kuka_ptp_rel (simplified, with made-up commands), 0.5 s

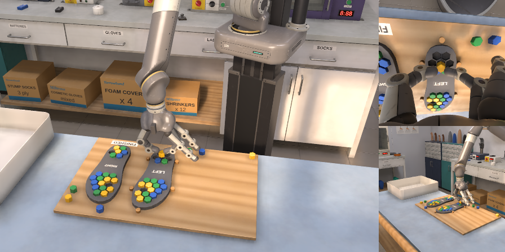R joints 14 50 5 108 -7 28 -131, 548 -69 56, -3 7 -100, -37 92 8, 12, tips 0 -21 158, 30 116 164, 0 15 160, -30 118 163. Torso joints 880. Base. Camera 1385 535 862, -71 -42 -56, -52 86 1

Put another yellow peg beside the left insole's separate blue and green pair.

PTP_REL {A1 -0.17, A2 1.07, A3 0.01, A4 -0.43, A5 0.09, A6 -0.76, A7 0.40}
GRIP(0.0)
